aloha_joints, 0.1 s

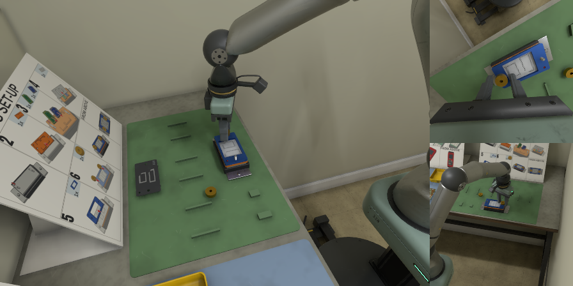R joints 59 25 32 99 -15 61 1, 457 -286 52, 0 0 -100, 39 92 0, 35. Torso joints 402. Camera 596 238 498, -15 -73 -67, -97 26 -6
[1.035, 0.436, 0.564, 1.727, -0.267, 1.057, 0.021, 0.32, 0.402]

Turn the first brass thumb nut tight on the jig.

[1.107, 0.456, 0.663, 1.729, -0.320, 1.066, -0.406, 0.32, 0.402]
